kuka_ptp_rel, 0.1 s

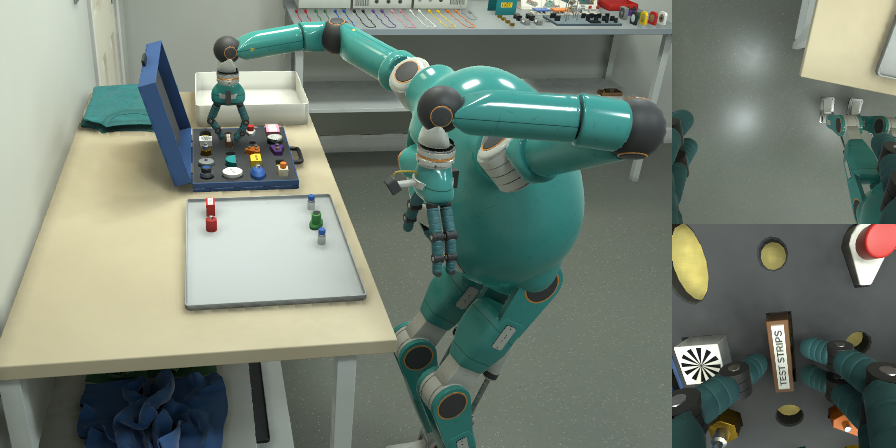R joints 73 97 -56 81 -79 84 15, 477 -545 51, 1 1 -100, -98 18 0, 24, tips 0 -21 146, 12 20 147, -12 20 147. L joints 73 128 -39 120 -56 90 -67, 325 425 211, 1 0 -100, 0 -100 0, 126, tips 0 75 145, 12 -74 147, -12 -74 147. Torso joints 419. Base. Camera 825 1433 827, -28 -84 -46, -95 30 4

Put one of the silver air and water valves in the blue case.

R: PTP_REL {A1 0.85, A2 1.05, A3 0.86, A4 3.59, A5 0.33, A6 1.17, A7 3.11}
R: GRIP(24.1)
